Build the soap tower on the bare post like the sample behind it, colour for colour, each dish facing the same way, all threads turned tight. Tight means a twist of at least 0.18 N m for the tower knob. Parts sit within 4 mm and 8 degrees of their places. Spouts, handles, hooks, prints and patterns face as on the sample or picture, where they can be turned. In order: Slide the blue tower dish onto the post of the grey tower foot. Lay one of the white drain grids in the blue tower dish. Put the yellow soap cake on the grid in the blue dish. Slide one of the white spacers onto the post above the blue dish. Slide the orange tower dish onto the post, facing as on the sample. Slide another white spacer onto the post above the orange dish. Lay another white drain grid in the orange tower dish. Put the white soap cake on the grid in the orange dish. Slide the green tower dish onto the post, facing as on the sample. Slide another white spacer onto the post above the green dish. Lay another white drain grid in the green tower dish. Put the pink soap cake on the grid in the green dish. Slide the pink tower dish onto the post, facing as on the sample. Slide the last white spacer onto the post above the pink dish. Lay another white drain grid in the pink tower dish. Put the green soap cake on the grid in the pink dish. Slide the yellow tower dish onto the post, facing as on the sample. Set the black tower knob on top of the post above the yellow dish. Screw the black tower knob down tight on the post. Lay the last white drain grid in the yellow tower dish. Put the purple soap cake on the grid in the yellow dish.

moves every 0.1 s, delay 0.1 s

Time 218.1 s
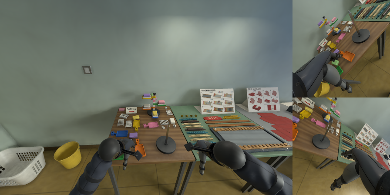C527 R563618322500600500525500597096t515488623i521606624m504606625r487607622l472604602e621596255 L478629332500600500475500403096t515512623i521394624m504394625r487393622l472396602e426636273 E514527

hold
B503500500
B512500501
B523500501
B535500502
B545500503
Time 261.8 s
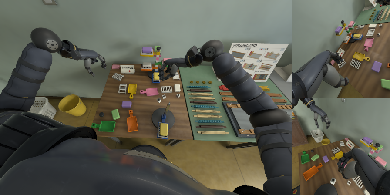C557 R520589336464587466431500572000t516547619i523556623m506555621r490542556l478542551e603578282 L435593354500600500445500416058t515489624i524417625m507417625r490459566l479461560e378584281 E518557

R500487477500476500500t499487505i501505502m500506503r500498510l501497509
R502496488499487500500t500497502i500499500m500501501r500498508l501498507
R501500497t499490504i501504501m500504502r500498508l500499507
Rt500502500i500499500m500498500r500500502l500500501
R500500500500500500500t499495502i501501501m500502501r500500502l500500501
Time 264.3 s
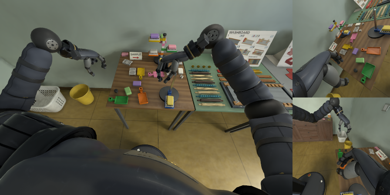C557 R520583328476587457413500549008t515535624i524558625m506558625r490540566l478539559e601577285 L435592355500600500445500416058t515489624i524417625m507417625r490459566l479461560e378584282 E518557

B463500500
B474500500
B486500500
hold
hold
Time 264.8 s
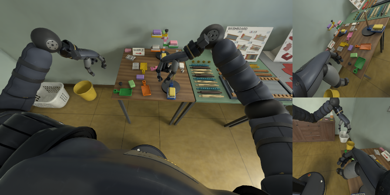C557 R520583328476587457413500549008t515535624i524558625m506558625r490540566l478539559e601577285 L435592355500600500445500416058t515489624i524417625m507417625r490459566l479461560e378584282 E518557

hold
hold
hold
L500507491500501500500t500495500i500504500m500504500
L501517485500503500500t500488500i500512500m500512500
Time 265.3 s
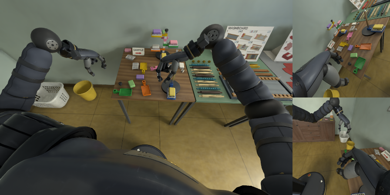C557 R520583328476587457413500549008t515535624i524558625m506558625r490540566l478539559e600577285 L435593354500600500445500416057t515489624i524417625m507417625r490459566l479461560e378586281 E518557

L502530476500505500500t500494500i500503500m500503500l500500499
L502538467500506500500t500499500i500502500m500502500l500500499
L502544461500507500500t500497500i500504500m500504500l500499500
L502546458500508500500t500497500m500505500l500500501
L502547458500508500500t500496500m500504500
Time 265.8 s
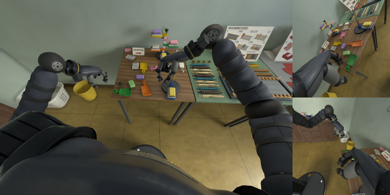C557 R520583328476587457413500549008t515535624i524558625m506558625r490540566l478539559e600577285 L436614336500600500435500424038t515480624i524427626m507427625r490459566l479461560e385603258 E518557

L503547459500508500500t500494499i500504499m500503499l500500499
L504547460500508500500t501486497i499507498m499507498r500500497l501500497
L504547460499508501500t500498500i500501500m500501500r500501500l501500500
L506548460499508501500t500504501i500497501m500498501l500500501
L510548461500508500500r500500502
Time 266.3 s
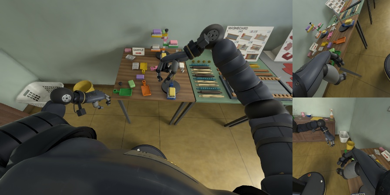C557 R520583328476587457413500549008t515535624i524558625m506558625r490540566l478539559e600577285 L438640314500600500425499434028t515474624i524431625m506430625r490460565l479461559e395606227 E518557

L514548463500508500500
L517548465500508500500
L520548467500508500500e520498474
L523548468500508500500e521501479
L526548470500508499500e519503485
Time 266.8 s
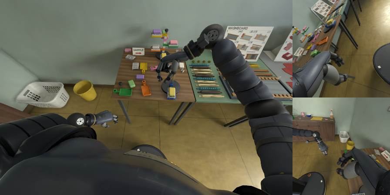C557 R520583328476587457413500549008t515535624i524558625m506558625r490540566l478539559e600577284 L447666296499600500416499446034t515478624i524429626m506429625r490460566l478461560e405604210 E518557

L529547472500507499500
L530546473500507500500
L531546473500508500500
L531546473500508500500e507509505
L531546473500508500500e504510509
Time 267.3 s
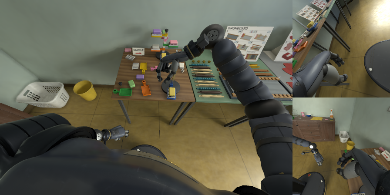C557 R520583328476587457413500549008t515535624i524558625m506558625r490540566l478539559e600577284 L462689282500600500410500457034t515478624i524429626m506429625r490460566l478461560e413608208 E518557

L529544475500507500500e509512509
L526540477500506500500e512513508
L520530482500505499500e505510510
L513520488500504499500e497506512
L506509495e496503508
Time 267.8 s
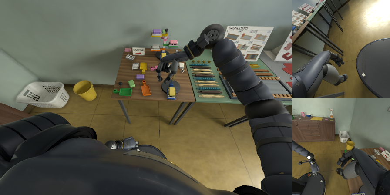C557 R520583328476587457413500549008t515535624i524558625m506558625r490540566l478539559e600576285 L475709270500600500405500468034t515478624i524429626m506429625r490460566l478461560e416614214 E518557

L502503499e498501503
Le499500500
hold
hold
R500502500 L500501500
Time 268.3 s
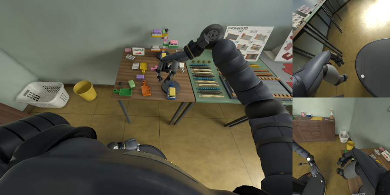C557 R520583328476587457413500549008t515535624i524558625m506558625r490540566l478539559e600576285 L476711269500600500405500469034t515478624i524429626m506429625r490460566l478461560e416614214 E518557

R500506500e500506500 L499506500e499505500
R500511500e500511500 L500511500e499511500
R500515500e500515500 L500514500e499515499
R500518500e500518500 L500517500e500518499
R500522500e500521500 L500522500e500521500
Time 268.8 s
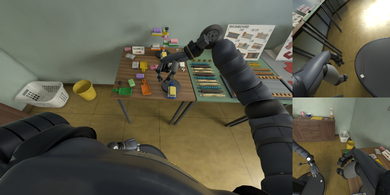C557 R520584328476587457413500549008t515535624i524558625m506558625r490540566l478539559e600577284 L476711269500600500405500469034t515478624i524429626m506429625r490460566l478461560e415614215 E518557

R500525500e500524499 L500526500e500523502
R500525500e500524499 L500526500e500523503
R500522500e500522499 L500522500e500521501
R500520500e500520500 L500520500e500520500
R500520500e500520500 L500520500e500520500
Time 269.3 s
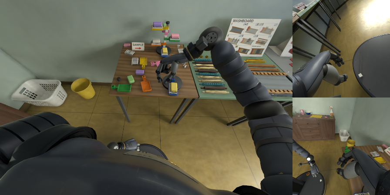C557 R520585328475587457413500549008t515535624i524558625m506558625r490540566l478539559e600579284 L476712269500600500405500469034t515478624i524429626m506429625r490460566l478461560e416616215 E518557

R500519500e500520500 L500519500e500520500
R500520500e500520500 L500520500e500520500
R500520500e500520500 L500520500e500520500
R500519500e500520500 L500519500e500520499
R500520500e500520500 L500520500e500521500
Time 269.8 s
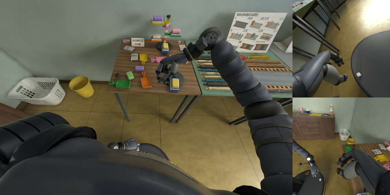C557 R520585328476587457413500549008t515535624i524558625m506558625r490540566l478539559e600579284 L476712269500600500405500469034t515478624i524429626m506429625r490460566l478461560e416616215 E518557

R500521500e500520500 L500521500e500521500
R500520500e500520500 L500520500e500520500
R500519500e500520500 L500519500e500519499
R500520500e500521500 L500520500e500520500
R500520500e500521500 L500520500e500521500
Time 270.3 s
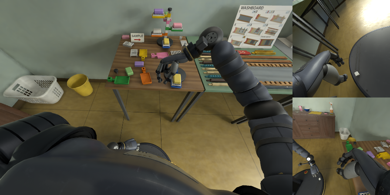C557 R520585328475587457413500549008t515535624i524558625m506558625r490540566l478539559e600579284 L476712269500600500405500469034t515478624i524429626m506429625r490460566l478461560e416616215 E518557

R500521500e501521500 L500521500e500521500
R500521500e501521500 L500521500e500521500
R500522499e500521500 L500522500e500521500
R500521500e500521500 L500521500e500521500
R500520500e500521500 L500520500e500521500
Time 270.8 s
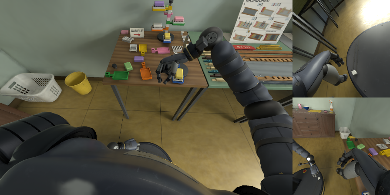C557 R520585328476587457413500549008t515535624i524558625m506558625r490540566l478539559e600579284 L476713269500600500405500469034t515478624i524429626m506429625r490460566l478461560e416616216 E518557

R500520500e500521500 L500520500e500521500
R500521500e500521500 L500521500e500521500
R500520500e500521500 L500520500e500520499
R500520500e500521500 L500520500e500520500
R500520500e500520500 L500520500e500520500
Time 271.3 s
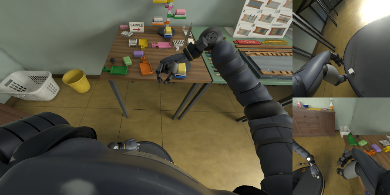C557 R520585328475587457413500549008t515535624i524558625m506558625r490540566l478539559e600579284 L476712270500600500405500469034t515478624i524429626m506429625r490460566l478461560e416616215 E518557

R500519500e501519500 L500519500e499520499
R500516500e500518501 L500516500e499519497
R500512500e500515501 L500512499e500515496
R500507500e500509501 L500507499e500509498
L500503500e500503500
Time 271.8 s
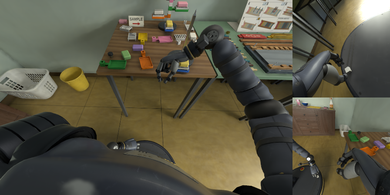C557 R520583328476587457413500549008t515535624i524558625m506558625r490540566l478539559e600577285 L476710269500600500405500469034t515478624i524429626m506429625r490460566l478461560e415614214 E518557

Le500501501
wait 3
Lt500501500i500498500m500501500
Lt500508502i499490502m499508496
Lt500519502i497477502m499524477
Lt500529499i496472499m499524462
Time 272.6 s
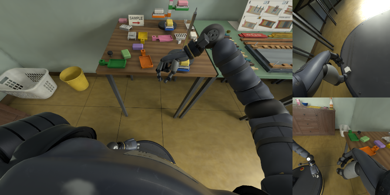C557 R520583328476587457413500549008t515535624i524558625m506558625r490540566l478539559e600576285 L476710269500600500405500469039t515482626i523422627m505434622r490460566l478461560e415614214 E518557

Lt500523498i493479496m503515461
Lt500517497i494488496m502505474
Lm500501488
Lm500501494
hold
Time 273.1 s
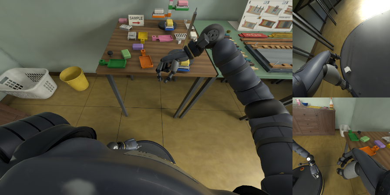C557 R520583328476587457413500549008t515535624i524558625m506558625r490540566l478539559e600576285 L476710269500600500405500469070t515512623i515396624m506456576r490460566l478461560e415614214 E518557

Le493499506
Le480499516
Le473499525
Le473498527
Le477498527
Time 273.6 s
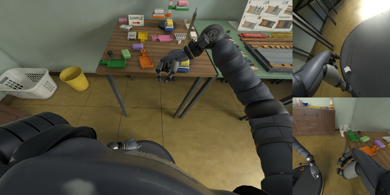C557 R520583328476587457413500549008t515535624i524558625m506558625r490540566l478539559e600576284 L476710269500600500405500469071t515512623i515396624m506457574r490460566l478461560e406613223 E518557

Le481498526
Le483498525
Le486498524
L500500500501501500500t500489501i500506501e489499522
L500501499502504501500t500483501i500512501e492499518
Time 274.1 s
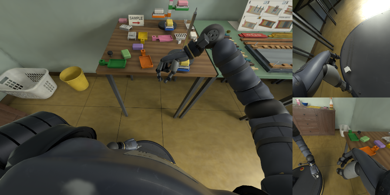C557 R520583328476587457413500549008t515535624i524558625m506558625r490540566l478539559e600576284 L476711269500600501405500469068t515510623i515398625m506457574r490460566l478461560e398612236 E518557

L499502499503507501500t500485501i500512501
L499502499505511501500t500487500i500507499
L499503499507514501500t500487500i500508499
L498503499508516501500t500487500i500510499
L498503499508516501500t500488500i500511500
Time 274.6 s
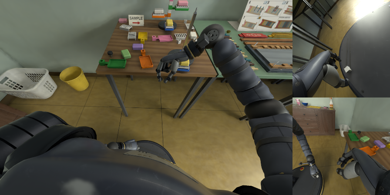C557 R520583328476587457413500549008t515535624i524558625m506558625r490540566l478539559e600576285 L476712269499599511400500490035t515486624i515416625m506457574r490460566l478461560e395612244 E518557

L497504499508516501500i500512500
L498504498508516500500t500499500i500504500r500500499
L498503498508516499500t500503500r500500499
L498503499508516498500t500501500i500502500r500501500
L497504499508516498500t500490498i501512498m500500498r500500499l501500498
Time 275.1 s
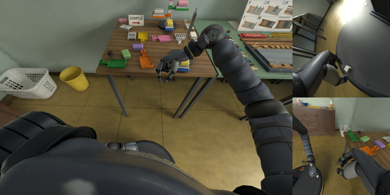C557 R520583328476587457413500549008t515535624i524558625m506558625r490540566l478539559e600576285 L475714269505596526402500520027t515482624i515424625m506457574r490460566l478461560e393611254 E518557

L497504499508516498500t500496500i500504500m500499500r500500501l501500500
L497503499507516498500t500493499i500505499m500500499r500499500l501500500
L497503499507516497500t500503501i499496501m500500501l500500501
L497504500507516496500
L497504500507516496500
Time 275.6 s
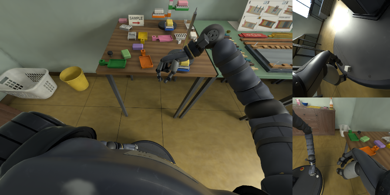C557 R520583328476587457413500549008t515535624i524558625m506558625r490540566l478539559e600576284 L474715269518592535411500546018t515476624i515430625m506457573r490459566l479461559e393610266 E518557

L496504500507516496500
L496504499506516495500
L497504500506516495500
L497504500505516495500
L497504500505516494500
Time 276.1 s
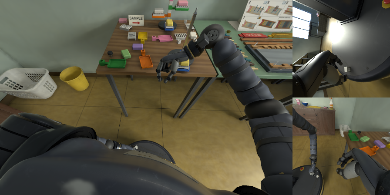C557 R520583328476587457413500549008t515535624i524558625m506558625r490540566l478539559e600576284 L472717269537585538428499570021t515478624i515428625m506457574r490459566l479461560e396609278 E518557

L496504501505516494500
L497504500505516494500
L497503501504516493500
L497503501503515493500
L496504501503514494500
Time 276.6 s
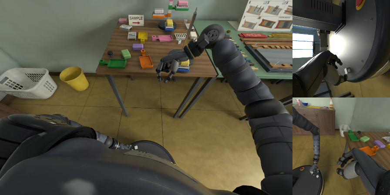C557 R520583328476587457413500549008t515535624i524558625m506558625r490540566l478539559e600576285 L471719269557576531452500588021t515478624i515428625m506457574r490459566l479461560e400610286 E518557

L498503500502511495500
L499502501501507497500
L499501501501504499500
hold
hold
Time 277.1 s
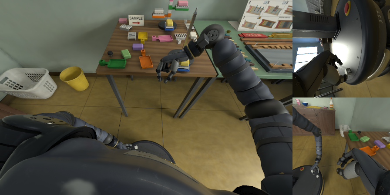C557 R520583328476587457413500549008t515535624i524558625m506558625r490540566l478539559e600576285 L471720269566571524466499594021t515478624i515428625m506457574r490459566l479461560e403610289 E518557

hold
hold
L506505502
L511510504500499499500
L514512505
L512512504500500500500
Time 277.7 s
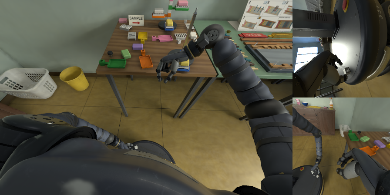C557 R520583328476587457413500549008t515535624i524558625m506558625r490540566l478539559e600576284 L474723270566571525465500594021t515478624i515428625m506457574r490459566l479461560e407614288 E518557

L511511504
L509509503
L505505502
hold
hold
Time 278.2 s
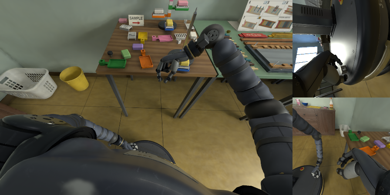C557 R520583328476587457413500549008t515535624i524558625m506558625r490540566l478539559e600576284 L478727272566571525465500594021t515478624i515428625m506457574r490459566l479461560e412617288 E518557

Lt500495500i500504500
Lt500487500i501512500
hold
Lt500498499i500502499
Lt501492497i501508497m500500499r500500499l500500499
Lt501484495i502516495m500500497r500500497l500500497
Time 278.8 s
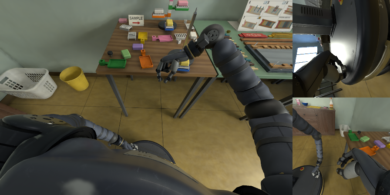C557 R520583328476587457413500549008t515535624i524558625m506558625r490540566l478539559e600576284 L478727272566571525465500594009t515470624i516436625m506456574r490459566l479461559e412617288 E518557

Lt502479493i503520493l501500497
Lm500500497r500500497
Lt502480493i503520493m500500497r500500497l501499498
Lm500500497l501500498
Lm500500497r500500497l500500498
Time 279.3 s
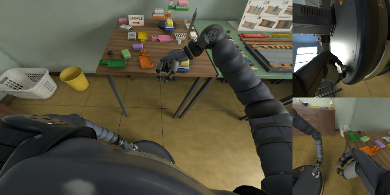C557 R520583328476587457413500549008t515535624i524558625m506558625r490540566l478539559e600576284 L478727272566571525465500594007t515468624i515437625m507456569r490459561l479460555e412617288 E518557

Lm500500497l500500498
R500498499 L500497500m500500497r500499497l500500498
R500494499e500494500 L500494500e501493503
R500489500e500489500 L500490500m500500497r500499498l500499498e503489502
R500485500e500484500 L501485500e502485500
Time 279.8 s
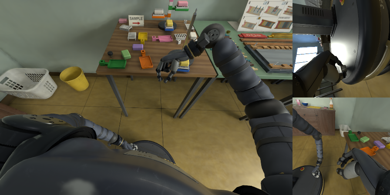C557 R520583328476587457413500549008t515535624i524558625m506558625r490540566l478539559e600577285 L478727272566571525465500594007t515468624i515437625m507456564r490459557l479460552e412617288 E518557

R500482500e500482500 L500481500e500482500
R500478500e500479500 L500478500m500499499r499499499l500499499e498478501
R500474500e500477501 L500475500e496476502
R500475500e500478501 L500475500e497477501
R500477500e500478500 L499477500e498477501
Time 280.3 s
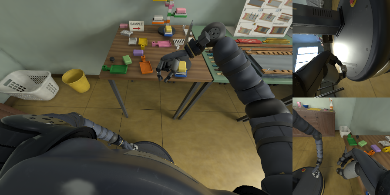C557 R520582328475587457413500549008t515535624i524558625m506558625r490540566l478539559e600576285 L478725272566571525465500594007t515468624i515437625m507455563r490458556l478459551e411615289 E518557

R500479500e500479500 L500479500e500479500
R500479500e500480500 L500479500e500479500
R500481500e500480499 L500480500e501480499
R500480499e501479499 L500480500e501480499
R500479499e500479500 L500479499e500479500
